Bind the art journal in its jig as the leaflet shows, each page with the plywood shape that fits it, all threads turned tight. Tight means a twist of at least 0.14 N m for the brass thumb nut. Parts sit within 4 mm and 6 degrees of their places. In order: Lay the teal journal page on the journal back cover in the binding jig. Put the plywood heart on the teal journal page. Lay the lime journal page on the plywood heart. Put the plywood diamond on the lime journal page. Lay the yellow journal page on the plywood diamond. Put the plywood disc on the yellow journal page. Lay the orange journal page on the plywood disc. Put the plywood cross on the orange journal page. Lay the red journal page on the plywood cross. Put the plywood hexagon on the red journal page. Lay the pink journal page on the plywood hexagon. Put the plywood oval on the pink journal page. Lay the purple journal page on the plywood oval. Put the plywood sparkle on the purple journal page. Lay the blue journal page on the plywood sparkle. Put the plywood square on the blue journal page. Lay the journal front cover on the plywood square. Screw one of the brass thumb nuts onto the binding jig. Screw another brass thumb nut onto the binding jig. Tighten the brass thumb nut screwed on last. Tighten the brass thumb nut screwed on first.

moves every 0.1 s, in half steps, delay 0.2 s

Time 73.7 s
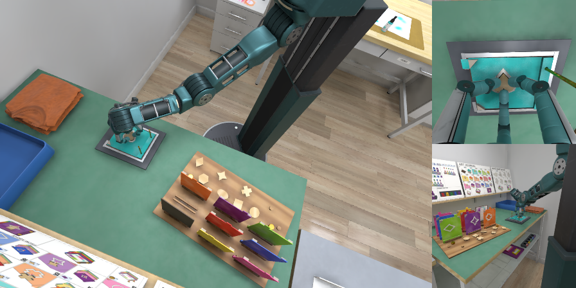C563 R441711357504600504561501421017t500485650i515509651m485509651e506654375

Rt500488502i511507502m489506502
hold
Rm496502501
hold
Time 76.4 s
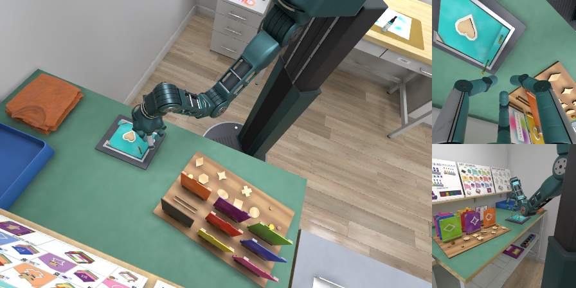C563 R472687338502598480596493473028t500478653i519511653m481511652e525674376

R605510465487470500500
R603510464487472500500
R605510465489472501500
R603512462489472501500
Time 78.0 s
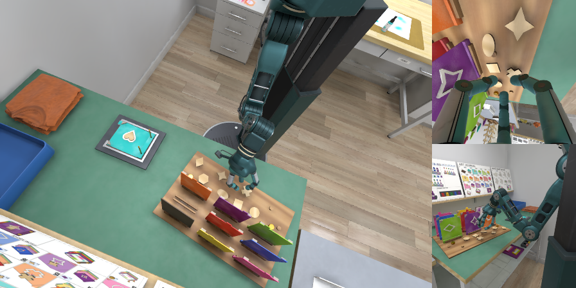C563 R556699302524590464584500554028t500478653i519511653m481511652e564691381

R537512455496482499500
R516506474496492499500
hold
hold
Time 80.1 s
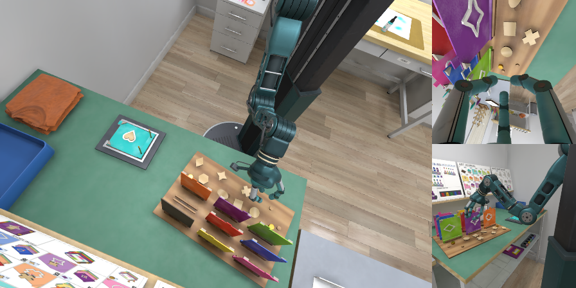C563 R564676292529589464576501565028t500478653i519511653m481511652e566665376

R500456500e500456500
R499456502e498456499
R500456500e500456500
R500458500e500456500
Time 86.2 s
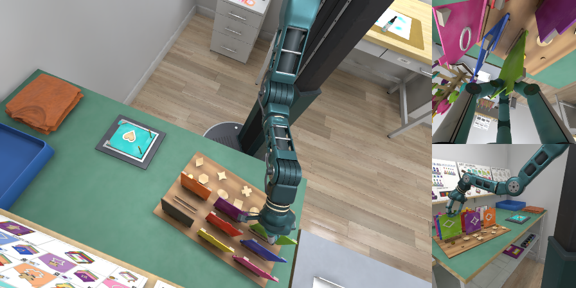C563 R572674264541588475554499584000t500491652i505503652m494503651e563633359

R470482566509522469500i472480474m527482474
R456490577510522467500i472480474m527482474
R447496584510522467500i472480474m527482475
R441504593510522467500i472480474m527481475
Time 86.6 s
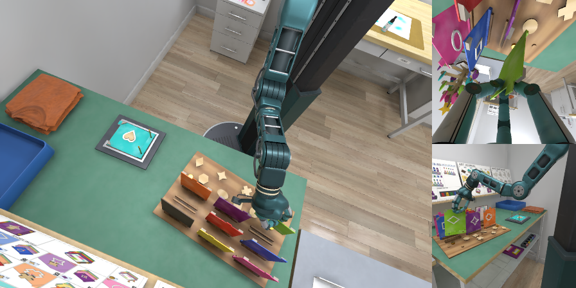C563 R568669276554579472564483575000t500491652i505503652m494503651e559640369

R437506598510522467500t500528481i472480474m527481475
R435508599510522467500i472480474m527481475
R435508599512522468500i473480475m527481475
R435510597512520468500i473480475m527481475
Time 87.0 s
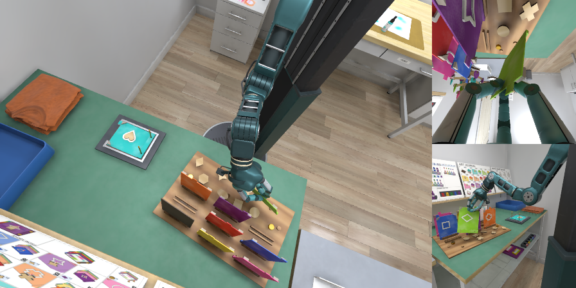C563 R556669295566567466569463563000t500491652i505503652m494503651e555647384

R433510597511520470500i473480475m527481475
R433510597511522470500i473479475m527481475
R435510597511520470500i473479475m527481475
R435512597509520469500i473479474m527481475
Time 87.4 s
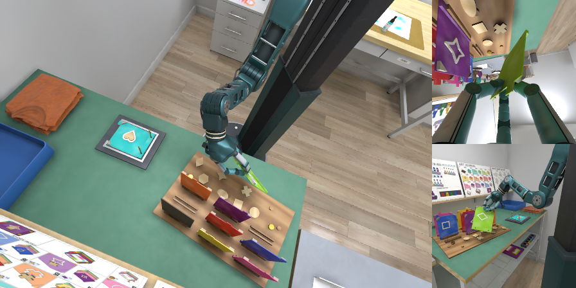C563 R542671315574554460568444548000t500491652i505503652m494503651e553650396

R435514597509520469500i473479475m526481476
R437514598510522467500i473479475m526481476
R437514598510522467500i473479475m526481476
R436516595510520467500i473479475m526481476
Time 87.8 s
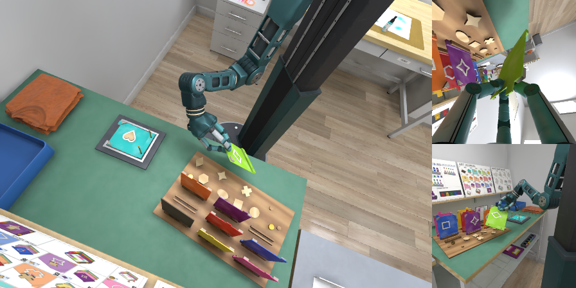C563 R529672335577541451560428534000t500491652i505503652m494503651e550651404

R436518594512520468500t500528480i473479475m526481475
R441520593512520468500i473479475m526481476
R448522589511518470500i473479475m526481476
R459520573510514474500i474479475m526481476
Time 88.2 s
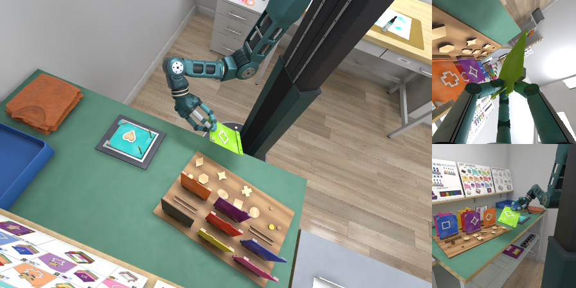C563 R517675354576526441545413520000t500491652i505503652m494503651e544649409

R472516552508510480500i474479475m526481476
R486510527505506489500i474479475m526481476
R495504509i474479475m526481476
Ri474479475m526481476
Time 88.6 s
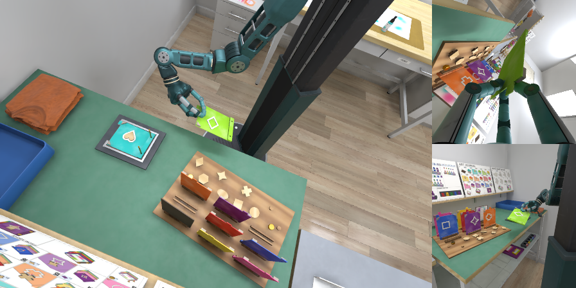C563 R509679368574516435531406511000t500491652i505503652m494503651e538647412

Ri474479475m525481476
Ri474479475m525481476
Ri474479475m525481476
Ri474479476m525481477
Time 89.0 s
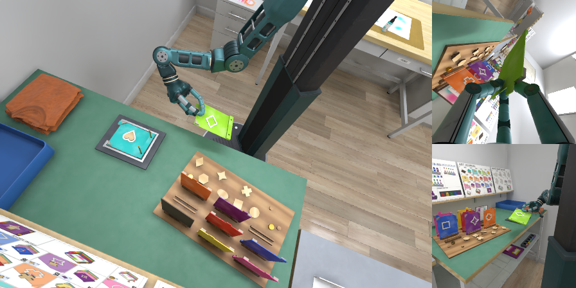C563 R509679368574517435531406511000t500491652i505503652m494503651e538647412

Ri474479476m525481477 B506500500
Ri474479476m525481477 B516500500
Ri474479476m525481477 B529500500
Ri474479476m525481477 B540500500
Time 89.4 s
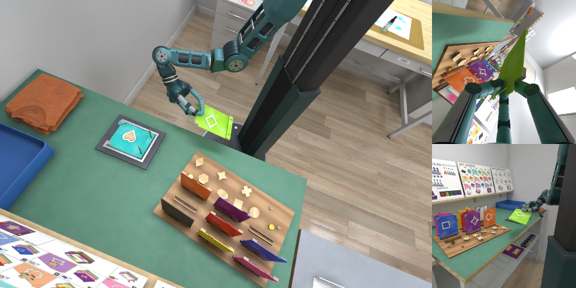C563 R507678368574517435531406511000t500491652i505503652m494503651e535647411

Ri475478476m525481477 B550500500
Ri475478476m525481477 B558500500
Rt500529480i475478476m525481477 B564500500
Ri475478476m524481477 B568500500
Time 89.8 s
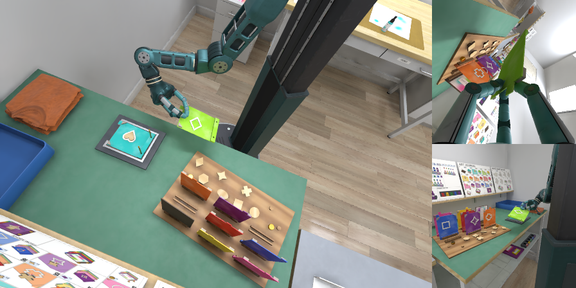C563 R488679363574517434531406511000t500491652i505503652m494503651e516647406

Ri475478476m524481477 B569500500
Ri475478476m524480477 B569500500
Ri475478476m524480477 B565500500
R500500500i475478476m524480477 B560500500
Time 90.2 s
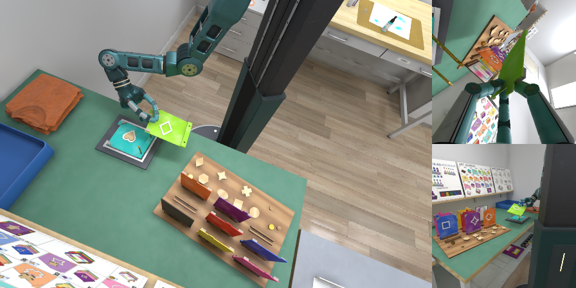C563 R460679355574517435531406511000t500491652i505503652m494503651e489647399

Ri475478476m524480477 B553500500
Ri475478476m524480477 B544500500
Ri475478476m524480477 B532500500
Rt501529479i475478476m524480477 B520500500
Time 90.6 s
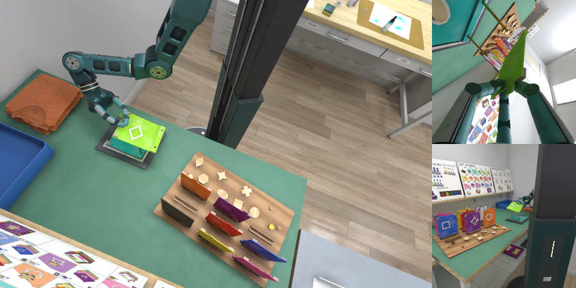C563 R438679349574517435531405511000t500491652i505503652m494503651e467647393

Ri475478476m524480478 B509500500
Ri476478476m524480478
Ri476478477m524480478
Ri476478477m523480478
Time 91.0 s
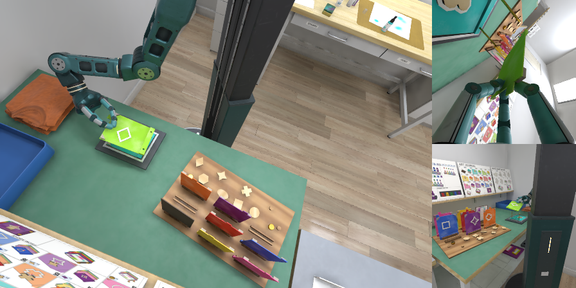C563 R433679348574517435531405511000t500491652i505503652m494503651e462647392

Ri476478477m523480478
Ri476478477m523480478
Ri476478477m523480478
Ri476478477m523480478
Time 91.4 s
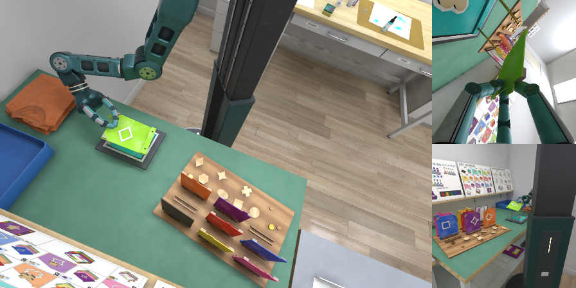C563 R433679348574517435531406511000t500491652i505503652m494503651e462647392

Ri476478477m523480478
Ri476478477m523480478
Ri476478477m523480478
R493506508501502496500i476478477m523480479
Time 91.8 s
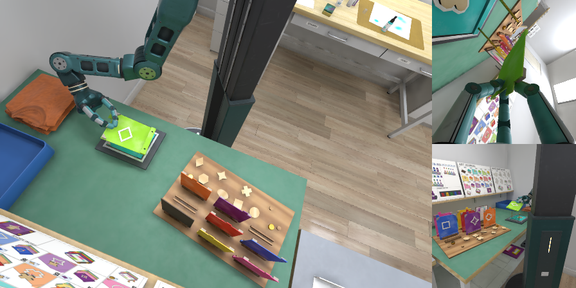C563 R434679348574517435531406511000t500491652i505503652m494503651e462647392

R485514523503508489500i476478477m523480479
R478528537508514480500t501529479i476478477m523480479
R473542546512518474500t501529479i477477478m523480479
R478546544514516475500t501529479i477477478m523480479
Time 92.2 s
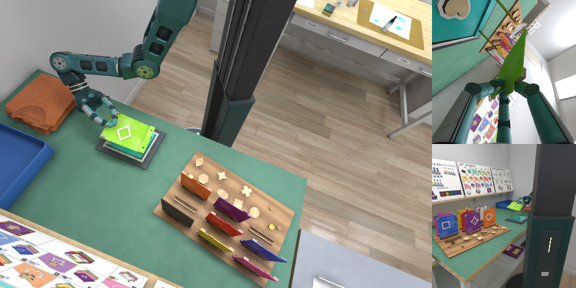C563 R431682352571513431524403507000t500491652i505503652m494503652e459646394

R488540532512512481500t501529479i477477478m522480479
R497528518508508488500t501529479i477477478m522480479
R500516508504506493500t501529479i477477478m522480479
R501508504503502497500t501529479i477477478m522480479
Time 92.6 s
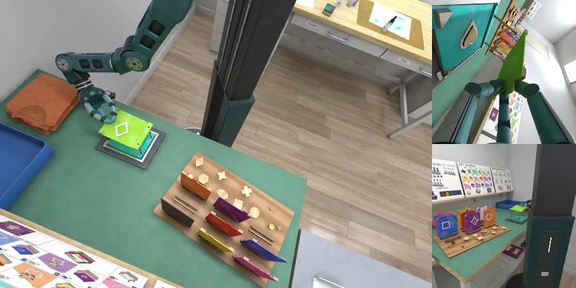C563 R428690359566508425510400498000t500491652i505503652m494503652e453643397

Rt501529479i477477478m522480479
Ri477477477m522480479
Ri477477477m522480479
Ri477477477m522480479
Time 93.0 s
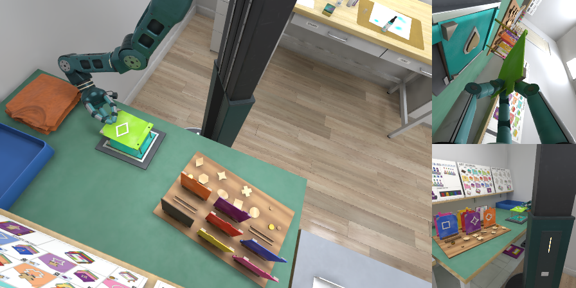C563 R428691360565508425508400497000t500491652i505503652m494503652e452642398

Ri477477477m522480479
Ri477477477m522480479
Ri477477478m522480480
Ri477477478m522480480
R500504500i477477478m522480480
R500510500501500498500i478477478m521480480
R500514500t501530478i478477478m521480479
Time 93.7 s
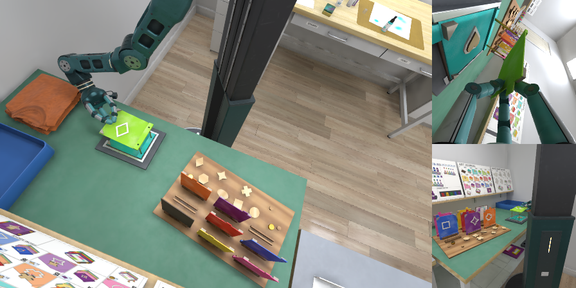C563 R428691360566508425508400497000t500491652i505503652m494503652e452642397

R500514500t501530478i478477478m521480480
R498514499t501530478i478477478m521480480
R500514500501500502500t501530478i478477478m521480480
R500512500t501530478i478477478m521480480
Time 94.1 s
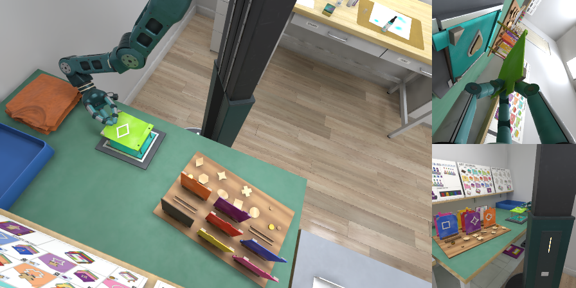C563 R428694360566507425507400497000t500491652i506503652m494503652e449641398

Rt501530478i478477478m521480480
R500502500t501530478i478477478m521480480
Rt501530478i478477478m521480480
Rt501530478i478477478m521480480
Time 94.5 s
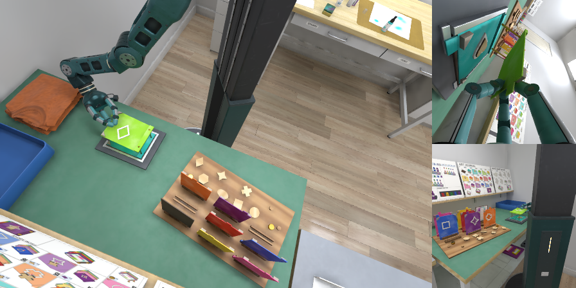C563 R428696359566509425509400496000t500491652i506503652m494503652e449641398

Rt501530478i478476478m521480480
Rt501530478i478476478m521480480
Rt501530478i478476478m520480480
Rt501530478i479476479m520480481
R501500498506500502500t500516491i487489491m511490492
R501498496517500507500t500499500i499500500m501500500
R504502493527500514500i501500500m499500500
R507512492530502519500t500499499i501501499m499501499
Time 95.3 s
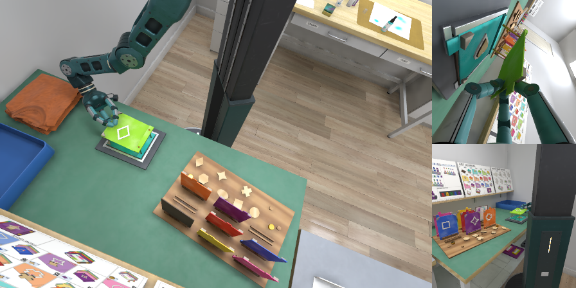C563 R428696359565514426511401491000t500490653i506504652m493504652e452643397

R507522492529502521500t500500499i501501499m499501499
R506530493527500523500t500499499i502501499m498501499
R506532493528498525500t500492499i509505500m491505500
R506532493528500525500t500489500i511507501m488507501
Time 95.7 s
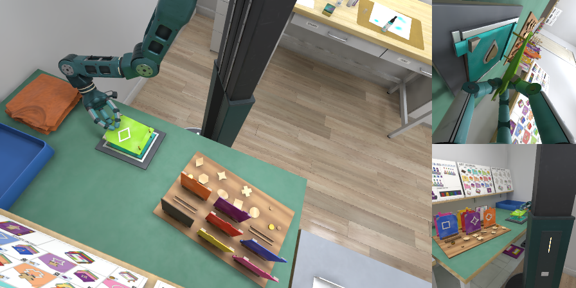C563 R429700358561539431525408470005t500487652i508505652m492505651e463648394

R499524502527500523500i509505501
R485512516523500521500t500497501m496502501
R475504528520500518500
R472500531515500513500t500501500
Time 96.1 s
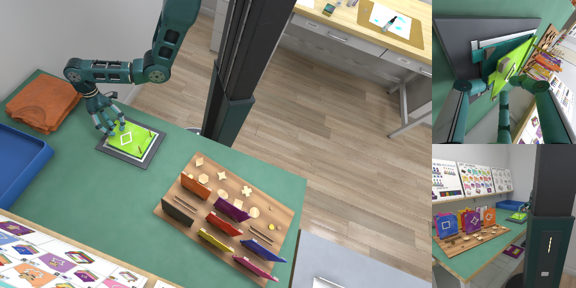C563 R428706359552561440540421454028t500476653i518511652m481511652e470650392

R478498525510500507500
R485498514507500506500t500502500
hold
R501500502t500501500
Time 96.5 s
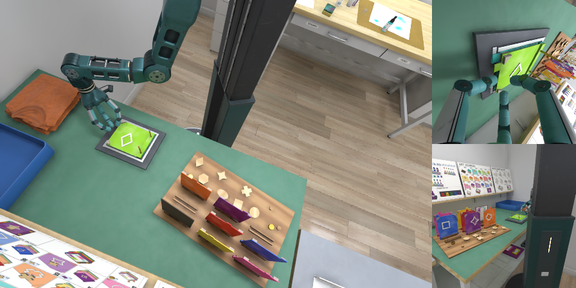C563 R423706364548569446545428448027t500478653i519511652m481511653e470650392

hold
hold
hold
hold
R502486492500512500500t500494500i505503500m495503500
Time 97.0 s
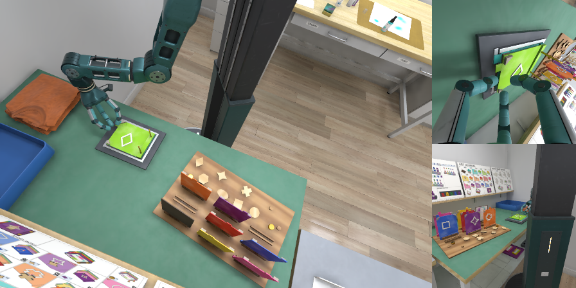C563 R423706365547570446546428447027t500479653i519511652m481511653e470650392

R505470485498526499500t500491500i507504500m493504500
R509460478499534498500
R512458474497538497500
R517462470497540497500
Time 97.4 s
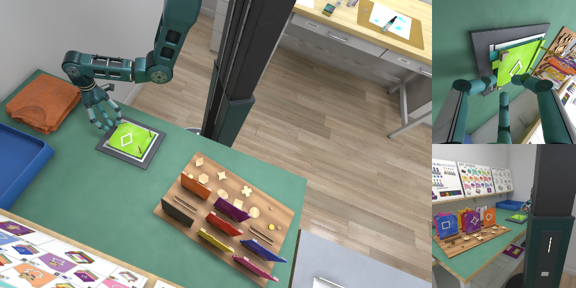C563 R424702362541569441539428443038t500472653i524514652m476514653e474651392

R522466469495540496500
R527470464495540494500
R532472464495540494500
R537476461497540495500
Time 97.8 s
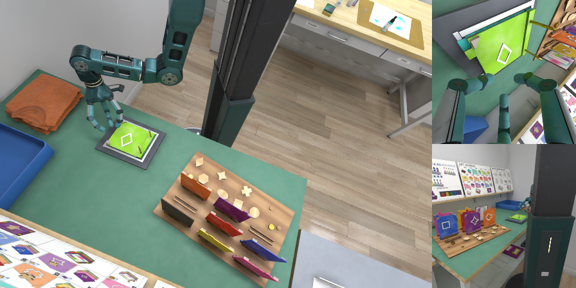C563 R427694356523567430520426436043t500470653i526515652m474515653e483653393

R541476460495538494500
R544478459495538494500
R543480461496540493500
R543480461498540493500
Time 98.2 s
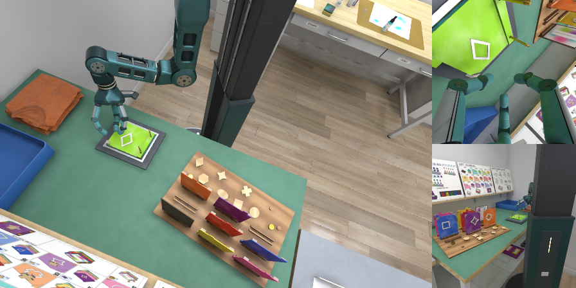C563 R434689348505565424499424435043t500470653i526515652m474515653e495653395

R543480463498540491500
R544482465498538491500
R543486467499538489500
R545490470500538487500
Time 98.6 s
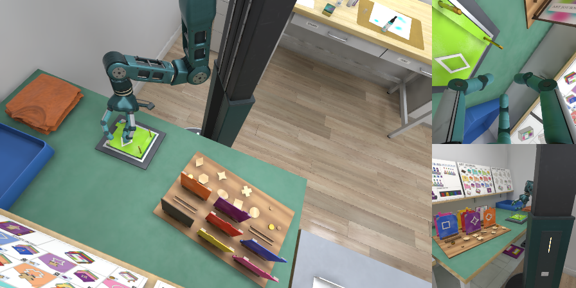C563 R443685340486565425477425439043t500470653i526515652m474515653e505653400

R548492473500538485500
R551498478503538484500
R551502482503536482500
R552508486506534481500
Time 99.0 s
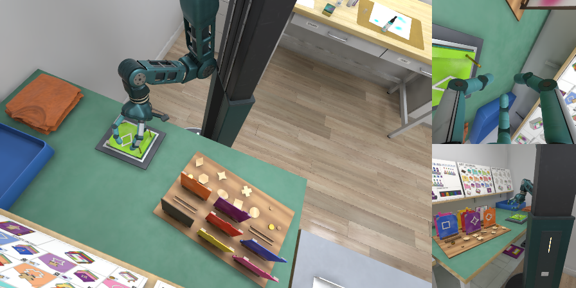C563 R452683334472567432455428448043t500470653i526515652m474515653e507652407

R553510489506534481500
R554514493506534481500
R556516496506536479500
R557518498506534479500
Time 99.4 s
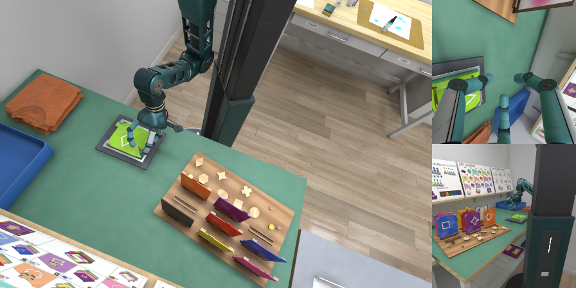C563 R463685331465574443434437459043t500470653i526515652m474515653e503651411

R555518498508534480500
R554518500509534478500
R555516498507534477500
R556518500507532477500
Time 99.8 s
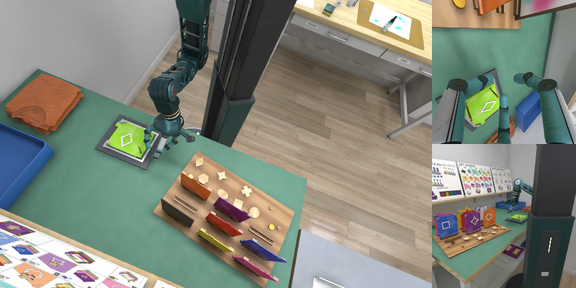C563 R475689331463582456418449475043t500470653i526515652m474515653e499651412

R554518500509532478500
R554516500509532478500
R555516498509534478500
R552516499508534480500
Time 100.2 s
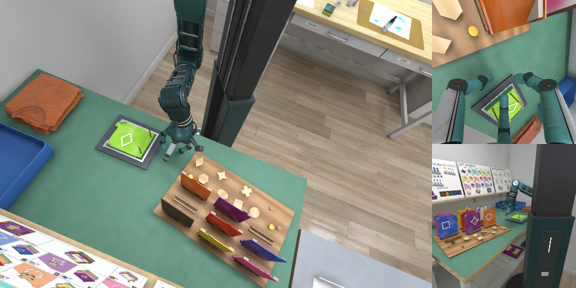C563 R486693331468590469407464493043t500470653i526515652m474515653e495652411

R552518501508532480500
R551518503509532478500
R549520502509532478500
R546520501509534478500
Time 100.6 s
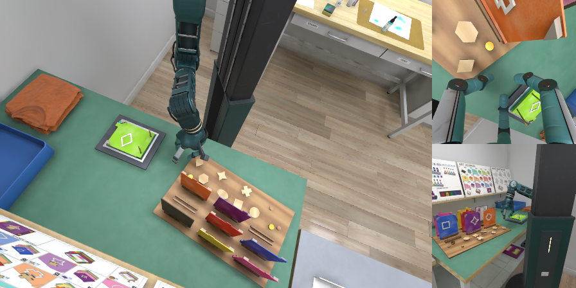C563 R497696331475595482404477514043t500470653i526515652m474515653e493652408

R541520502509534478500
R537520501509532478500
R533520502508532480500
R527518500508528481500
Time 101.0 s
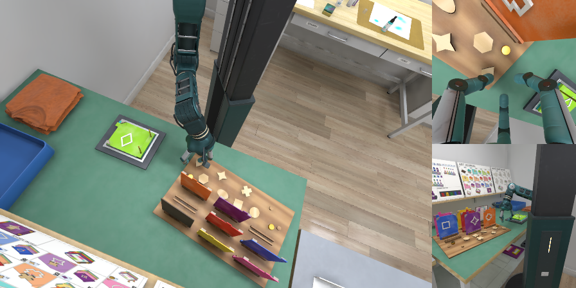C563 R507701332487599493407491536043t500470653i526515652m474515653e493652407

R521516500507522485500
R513510500503514490500
R506504500501508496500
hold
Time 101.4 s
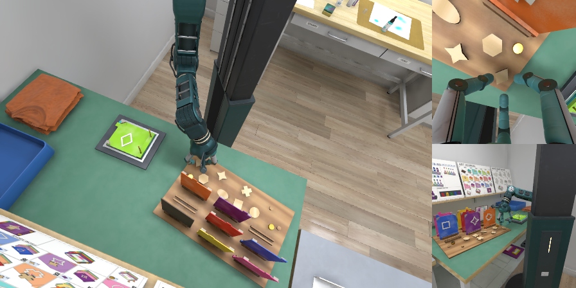C563 R513704332499600500415499553043t500470653i526515652m474515653e493652407

R500500500
hold
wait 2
R499514502501498498500
R499530502501496498500
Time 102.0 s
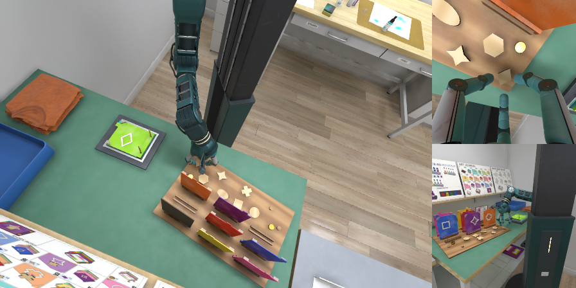C563 R513705332499600500416499554043t500470653i526515652m474515653e493652407

R498538501500496500500
R498534501t500503500i498499500m503498500
R499528502t500505500i496498500m505497500
R500522500t500505500i496498500
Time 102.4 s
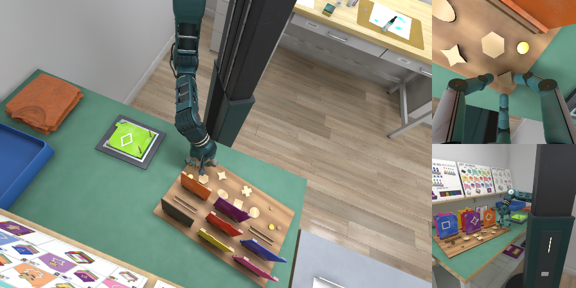C563 R513710332500600500415500553043t500470653i526515652m474515653e493652407

R500512500t500505500i496498500m505497500
Rt500505500i496498500m505497500
Rt500501500i499499500m501499500
Rt500504498i495497498m505497498
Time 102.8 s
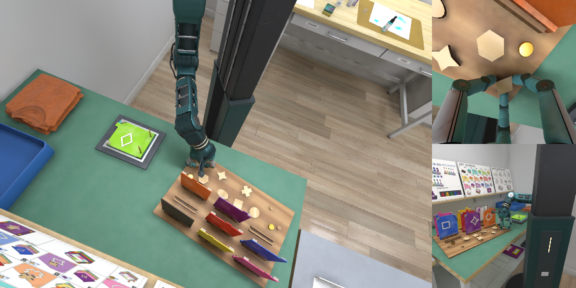C563 R513714332500600500415500553033t500476653i522513653m479512653e493652407

Rt500508496i491495495m509495495
Rt500510495i489493494m511494494
Rt500509496i490494495
R502498499m509495496
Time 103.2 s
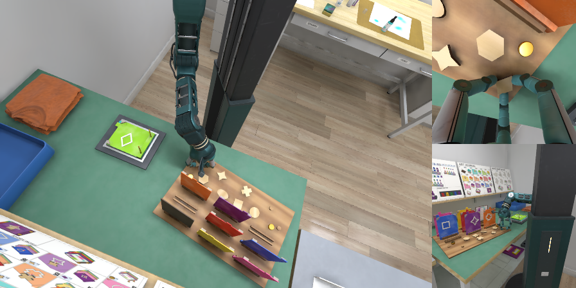C563 R513714332500600500415500553029t500476652i520512652m481511652e493652407

R506492495
R510486488t500506498i494496498m505497498
R521490477i494496498
R530498469
